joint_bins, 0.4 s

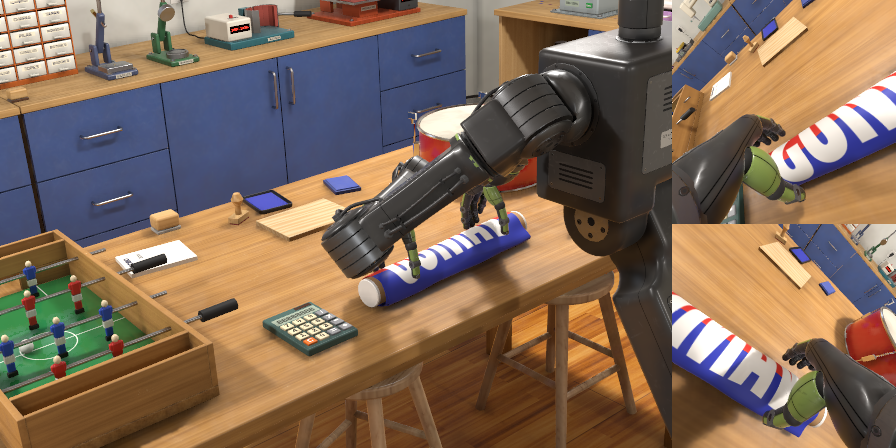R joints 44 37 -68 107 28 -76 60, 460 -118 57, -13 0 -99, 99 9 -13, 83, tips 15 -2 124, 21 96 126, 4 96 125, -13 97 122, -27 97 106. L joints 40 40 -67 112 23 -82 71, 438 148 57, -12 0 -99, -99 -10 12, 83, tips 15 2 125, 21 -96 125, 4 -96 125, -13 -96 122, -27 -95 107. Torso joints 456. Base. Camera -843 1207 851, 75 -54 -39, -60 -79 -6

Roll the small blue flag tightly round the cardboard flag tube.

128 123 121 110 132 138 124 220 128 128 128 128 128 128 128 128 128 128 128 128 128 128 128 124 122 126 109 130 138 123 223 128 128 128 128 128 128 128 128 128 128 128 128 128 128 128 128 128 128 128
